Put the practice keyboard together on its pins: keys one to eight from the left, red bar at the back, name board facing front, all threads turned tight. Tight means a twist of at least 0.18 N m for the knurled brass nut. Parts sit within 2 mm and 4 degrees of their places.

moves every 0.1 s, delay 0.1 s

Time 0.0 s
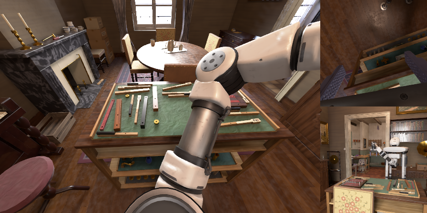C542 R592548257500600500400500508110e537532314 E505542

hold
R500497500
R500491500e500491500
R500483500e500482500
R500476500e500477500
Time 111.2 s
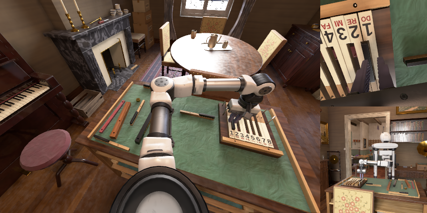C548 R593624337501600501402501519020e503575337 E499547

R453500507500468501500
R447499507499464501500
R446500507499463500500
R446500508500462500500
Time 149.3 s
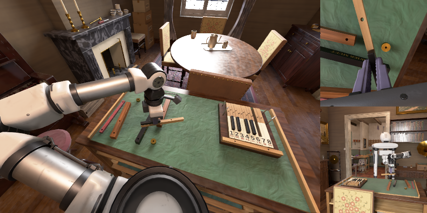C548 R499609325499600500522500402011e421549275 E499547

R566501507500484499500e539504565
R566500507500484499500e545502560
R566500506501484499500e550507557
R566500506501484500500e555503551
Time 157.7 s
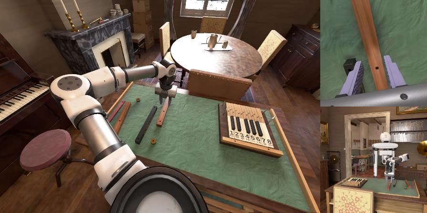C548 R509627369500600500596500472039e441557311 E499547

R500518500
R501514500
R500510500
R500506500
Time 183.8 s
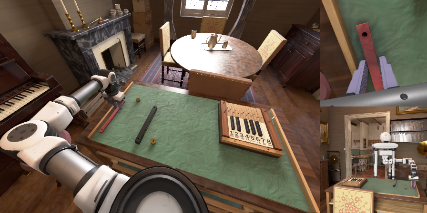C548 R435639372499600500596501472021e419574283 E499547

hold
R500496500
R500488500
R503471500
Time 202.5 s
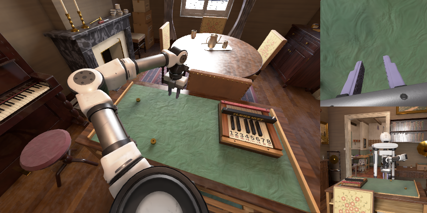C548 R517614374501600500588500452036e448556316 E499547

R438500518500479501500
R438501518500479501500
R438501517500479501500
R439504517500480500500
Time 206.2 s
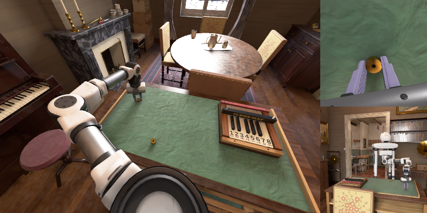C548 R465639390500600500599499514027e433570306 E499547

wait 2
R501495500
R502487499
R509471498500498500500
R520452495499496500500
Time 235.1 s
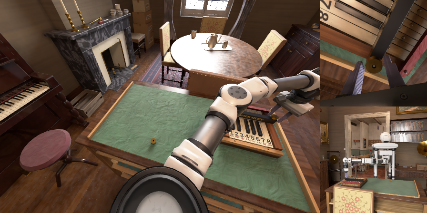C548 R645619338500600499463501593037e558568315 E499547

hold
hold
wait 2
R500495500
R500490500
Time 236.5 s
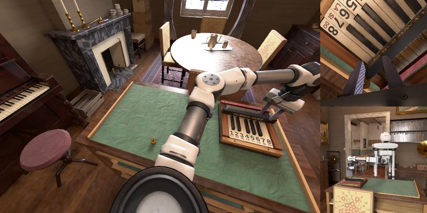C548 R627614336501600500432500573034e541564326 E499547

R434500495499462500500e432488517
R434500494499462500500
R434499494499462500500
R434500495499461500500
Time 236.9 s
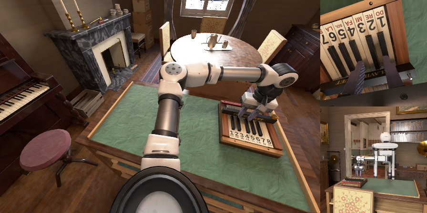C548 R599613334501600500404501527034e512559334 E499547

R435500495499461501500
R435499495499462501500
R434499495499462501500
R434499495500462500500
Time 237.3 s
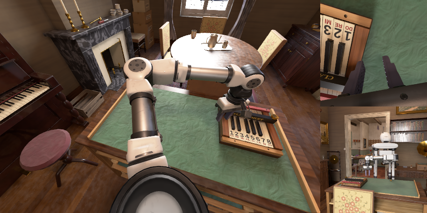C548 R571614332501600501404501471034e484554332 E499547

R435500495500462500500
R435500495499462500500
R435499495499462500500
R435499495499462501500
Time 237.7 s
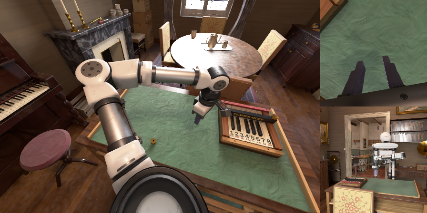C548 R544613330501600501435501424034e457550320 E499547

R435500495499462501500e447499452
R436500495500462501500e449512451
R436501496500462500500e454513446
R438504496499464500500e461507442
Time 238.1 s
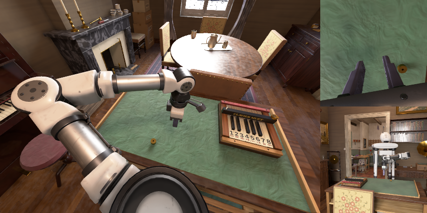C548 R516614327500600501486501401034e433551299 E499547

R445515496499469501500e471507450
R456526496500475501500e479509460
R472526498500484501500
R486518499500491500500
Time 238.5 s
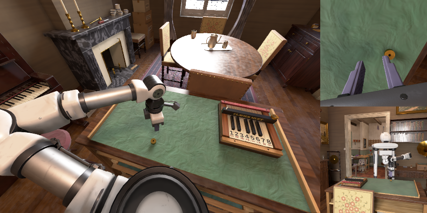C548 R494621326500600500529500404034e420555278 E499547

R495509500
hold
hold
R501500500
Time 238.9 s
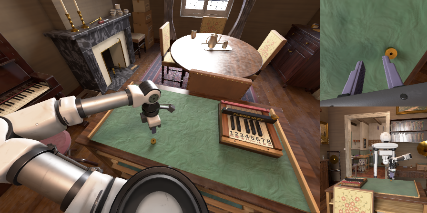C548 R492625326500600500533500406034e418557274 E499547

B499500500
B491499500
B479498500
B471498500
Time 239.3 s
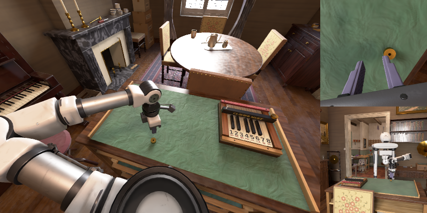C548 R492625325500600500533500406034e418556275 E499548

R500498498 B475499500
hold
hold
hold
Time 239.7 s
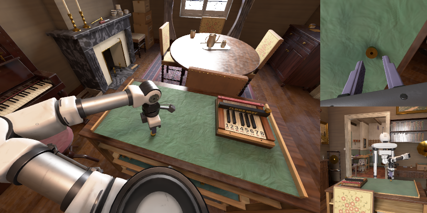C548 R492625326500600501533501406034e418557275 E499547

hold
hold
hold
hold
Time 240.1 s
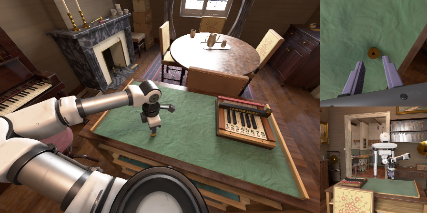C548 R492625326500600501533501406034e418557275 E499547

hold
R500507499
R499515500
R499521500
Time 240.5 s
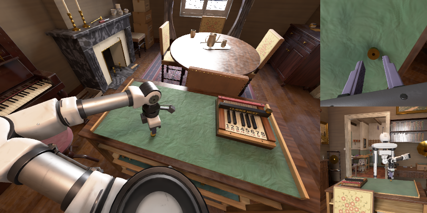C548 R492627326500600501533500406034e418557275 E499547

R500524499
R500523499
R500518500
R500512500
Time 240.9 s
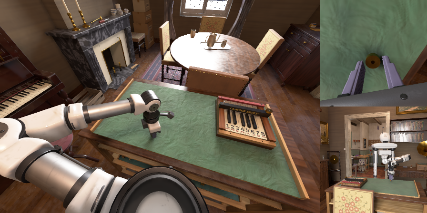C548 R492636325500600500533500406034e417561276 E499547

R500507500
R500503500
hold
hold
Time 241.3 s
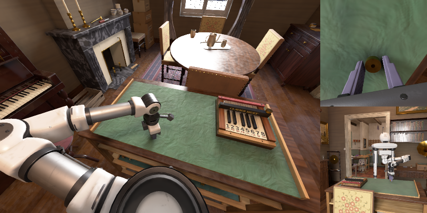C548 R492639325500600501533501406034e417563277 E499547

R500500500500500500466
hold
hold
hold
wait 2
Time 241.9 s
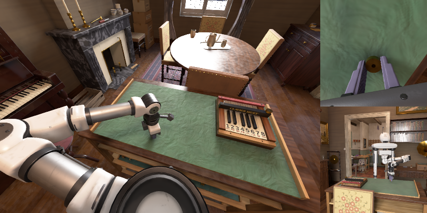C548 R492639325500600501533501406026e417563277 E499547

R500499500
R501493500
R502482501500498500500
R506463503500494500500
R512449506500490500500
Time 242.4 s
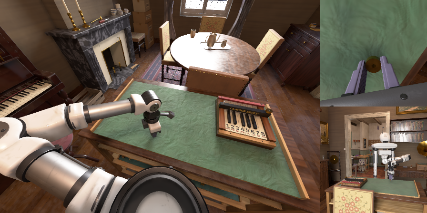C548 R493634326500600501535500406026e418561277 E499547

R523448510500482501500
R533457513500474501500
R540475516500469500500e525489541
R543491517500466500500e526501546
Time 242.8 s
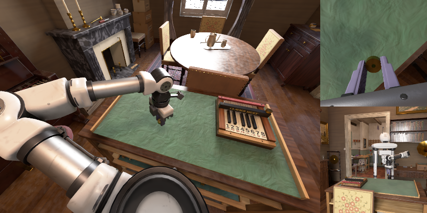C548 R504614330499600501561501421026e424548283 E499547

R545499518500465500500e529507548
R545500518500464500500e534500543
R545500517500464500500e535503540
R545500517501464500500e536505537
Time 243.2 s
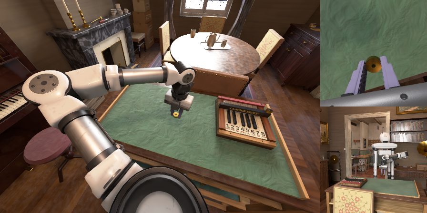C548 R523613338499600500593501462026e437549303 E499547

R545501517501465500500e539500533
R545500518501465500500e541495528
R545500518501464500500e541504528
R545500518501464499500e541506525
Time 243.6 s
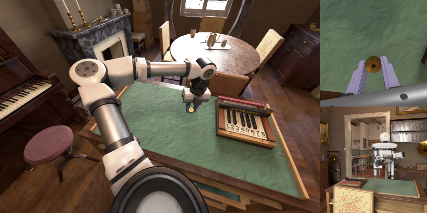C548 R542613345499600500599501513026e454549318 E499547

R545501518500464499500e542500520
R545500517500464500500e544495516
R545499517501465500500e545495514
R545499518501465500500
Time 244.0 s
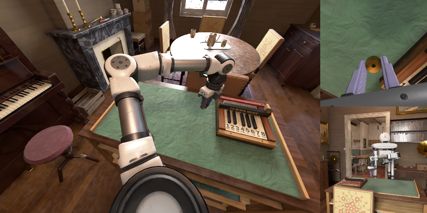C548 R562613352500600499578501562026e473550327 E499547

R545500518501464500500
R544500517501465500500
R541500516501467499500
R536500515501471499500
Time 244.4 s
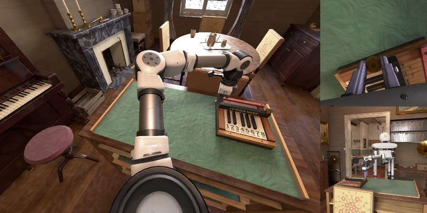C548 R581613360500600499538501593026e493549331 E499547

R527500511501478500500
R518500507501486500500
R509501504500493500500
hold
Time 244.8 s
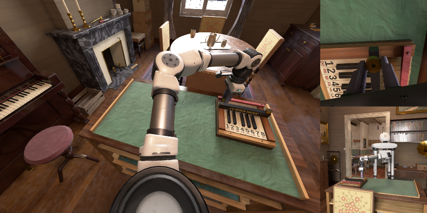C548 R591613364500600500510500600026e506550332 E499547

hold
hold
R500501499501500500500
R500502499
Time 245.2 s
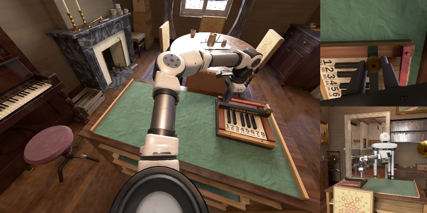C548 R592613364500600500509500600026e507550332 E499547

R500504499
R500505500
R500507500
R500507500
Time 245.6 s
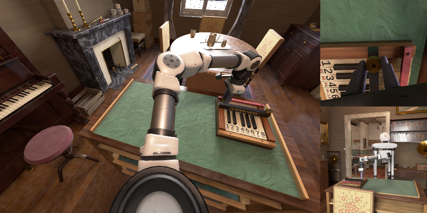C548 R592615364500600500509500600026e507551332 E499547

R500506500
R500505500
hold
hold
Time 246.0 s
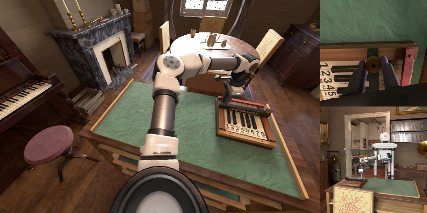C548 R592618364500600500509500600026e507552332 E499547

R500501499500524500500
R500501499500549500500
R500501499499559500500
R500501499499559500500
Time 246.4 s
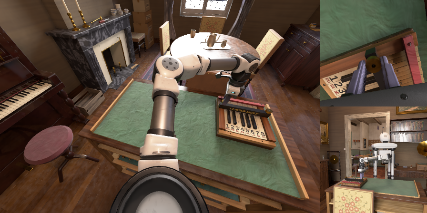C548 R592618364501600500551499586026e507553333 E499547

R500501499500560500500
R500501499500560501500
R500501499499559501500
R500501499499559500500
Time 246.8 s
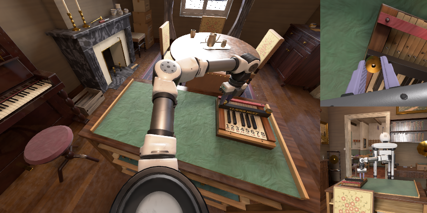C548 R592618364500600501599500516026e506557334 E499547

R500501499499560500500
R500501499500560501500
R501501499500559501500
R501501499499559501500
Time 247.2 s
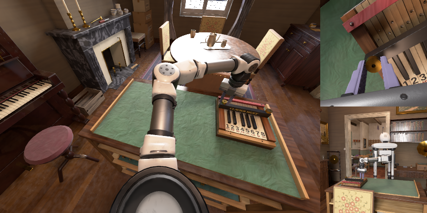C548 R592618364500600501576500435026e506560335 E499547

R501501499499560500500
R501501499499560500500
R501501499500559500500
R501501499499559500500
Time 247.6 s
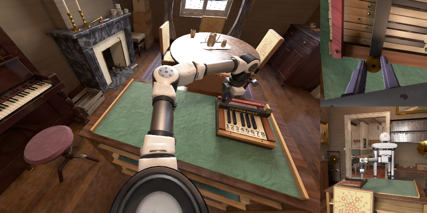C548 R591618364500600500499500400026e506563335 E499547

R501501499499560501500
R501501499500560500500
R501501499499560500500
R501501499499559500500
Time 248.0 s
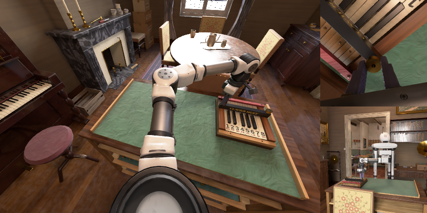C548 R591618364500600501423501437026e506565335 E499547

R501501499499559500500
R501500499499560501500
R501500498500560501500
R501500498500559500500
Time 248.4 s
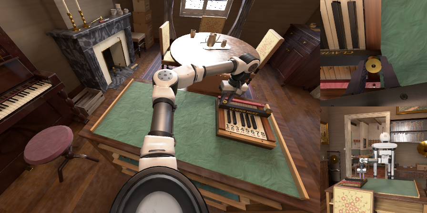C548 R592618364500600500402500518026e506567336 E499547

R501500499499559500500
R501500499499556501510
R501500499500536501508e501505500
hold
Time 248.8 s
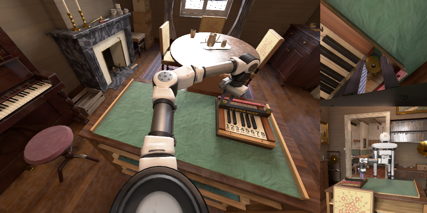C548 R592618364500600500446500584026e506568336 E499547

R501500499500502500500
hold
hold
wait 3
R500500500500475500500
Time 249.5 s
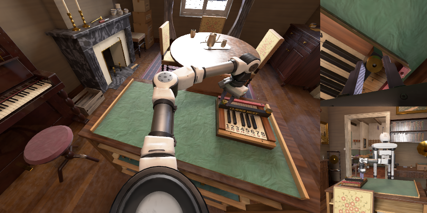C548 R592618364500600500450500586034e506569336 E499547

R500500500500451500500
R500500500500441500500
R500500500500439500500
R500500500500439500500
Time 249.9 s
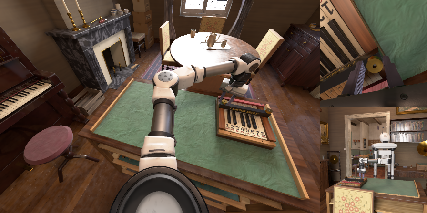C548 R592618364500600500411500546034e506568336 E499547

R500500500500439499500
R500500500501439499500
R499500500501439500500
R499500500500440500500
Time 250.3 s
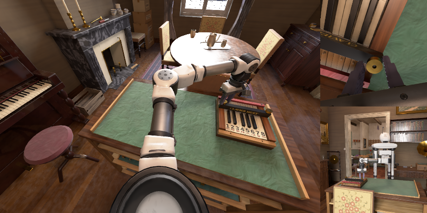C548 R592618364501600500409501459034e506566336 E499547

R500500500500440500500
R500500500500439500500
R500500500500439500500
R500500500500439499500
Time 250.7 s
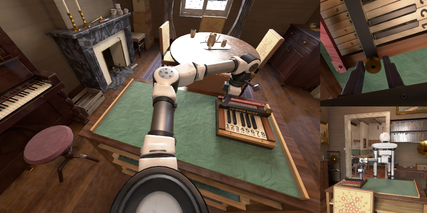C548 R592618364500600500475500403034e506564335 E499547

R500500500501439499500
R500500500501440500500
R500500500500440500500
R500500500500439500500e500497499
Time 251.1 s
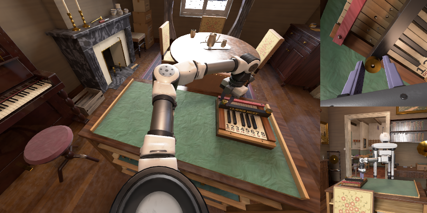C548 R592618364500600500560500420034e506561335 E499547

R500500500500439500500
R500500500500439500500
R500500500500440500500
R500500500501440500500
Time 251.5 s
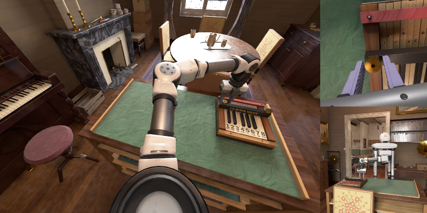C548 R592618364500600500600500497034e506559334 E499547

R500500501501443500485
R500500500500464500500
R500500500500487500500
R500500500500498500500
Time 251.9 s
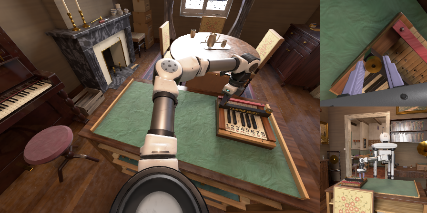C548 R592618364500600500575500566034e507556334 E499547

hold
hold
R500500500500504500500
R500500500500525500490
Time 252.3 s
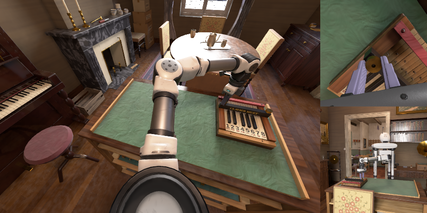C548 R592618364500600500574500567027e507556334 E499547

R500500500500548500500
R500500500500558500500
R500500500499560500500
R500500500499561500500
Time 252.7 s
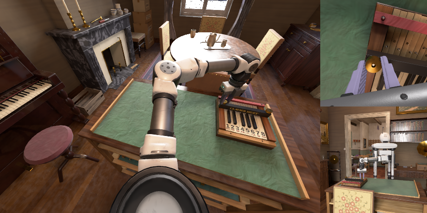C548 R592618364500600500600500505027e506558334 E499547

R500500500500561500500
R501500500500561500500
R501500500500561500500
R501500500500561500500
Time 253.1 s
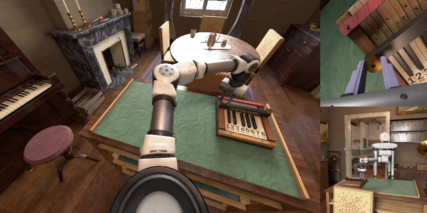C548 R592618364500600500566500425027e506561335 E499547

R501500499500560500500
R501500499500560500500
R501500499500561501500
R501500499500561501500
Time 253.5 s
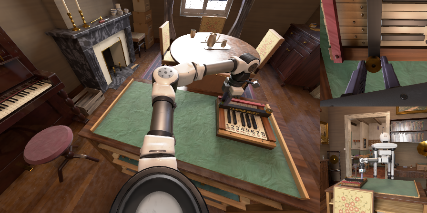C548 R591618364501600500484500401027e506564335 E499547

R501500499500561500500
R501500499499561500500
R501500498499561500500
R501500498499561500500
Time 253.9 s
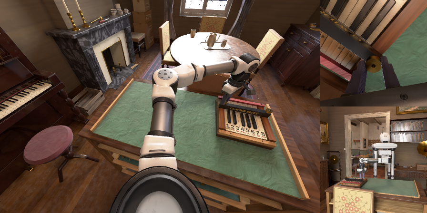C548 R591618364500600501413501451027e506565336 E499547

R501500498499561501500
R501500498499561501500
R501500498499561501500
R501500498499561501500
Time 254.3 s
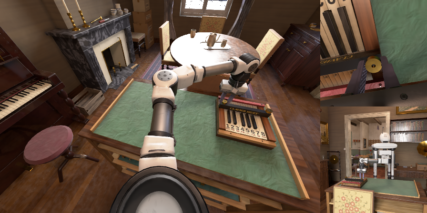C548 R592618364501600500407500538027e506567336 E499547

R501500498500557501510
R501500498500536500507
R500500498500514500500
R500500499
